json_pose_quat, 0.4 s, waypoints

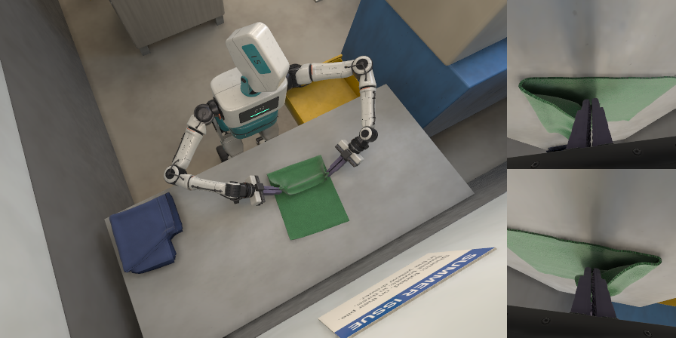R 498 -76 856, 21 76 -61, -98 20 -8, 3. L 529 183 855, 16 -69 -71, 98 16 7, 4. Base. Camera 770 -307 2154, -31 13 -94, 44 90 -2
{"right": {"position": [0.498, -0.076, 0.856], "rotation": [0.364, -0.580, 0.686, 0.247], "gripper": 0.003}, "left": {"position": [0.529, 0.183, 0.855], "rotation": [0.310, 0.608, 0.696, -0.224], "gripper": 0.004}, "base": [0.000, 0.000, 0.000]}

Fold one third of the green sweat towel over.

{"right": {"position": [0.498, -0.077, 0.852], "rotation": [0.364, -0.577, 0.689, 0.245], "gripper": 0.000}, "left": {"position": [0.528, 0.184, 0.853], "rotation": [0.311, 0.605, 0.699, -0.223], "gripper": 0.000}}
